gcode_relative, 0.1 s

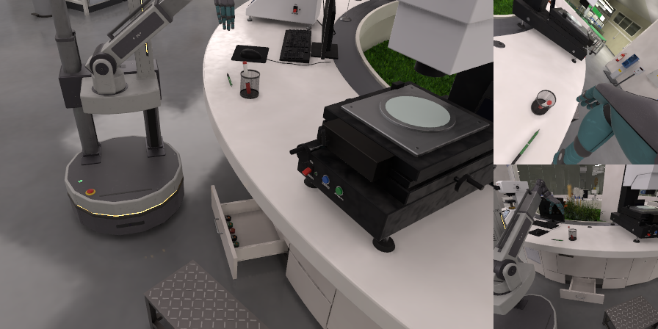R 233 515 1074, 1 0 -100, 100 0 1, 93, tips 15 -10 122, 21 103 119, 4 105 123, -13 105 119, -28 101 98. Camera 1891 138 1632, -77 22 -60, 25 97 4

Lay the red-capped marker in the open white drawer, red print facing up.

G91 G1 X-0.1 Y0.0 Z0.0
M100 (index) -2.0 0.0 0.0
M100 (middle) 0.0 -14.0 1.0
M100 (ring) 0.0 -7.0 2.0
M100 (little) 0.0 -2.0 1.0
